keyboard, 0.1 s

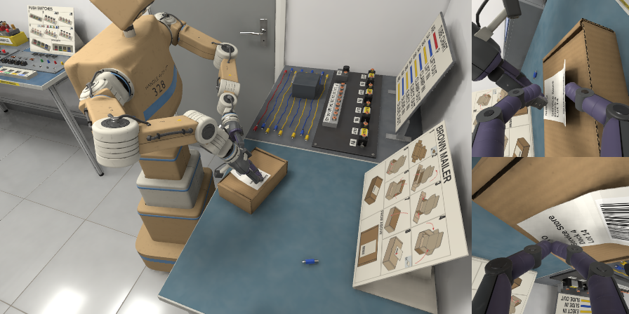R 21 709 649, 52 84 15, -28 0 96, 0, tips 0 -6 145, 0 8 146. L -43 690 706, 16 36 -92, -36 89 29, 26, tips 0 24 146, 0 -18 146. Base. Camera 1643, -5 69 73, 100 8 0

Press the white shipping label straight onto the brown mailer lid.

R> f2 L> x2 thumb 0 -1 0
